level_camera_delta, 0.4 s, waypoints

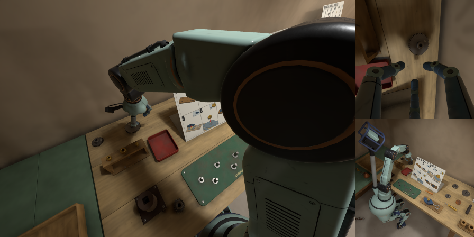R -182 435 363, -17 96 22, 6 -21 98, 44, tips 0 -32 147, 25 15 147, -25 15 147. Base. Camera 557, 0 78 63, 100 0 0

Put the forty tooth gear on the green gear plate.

R448546524480493482477t500507497i491495497m509495497 B500500500
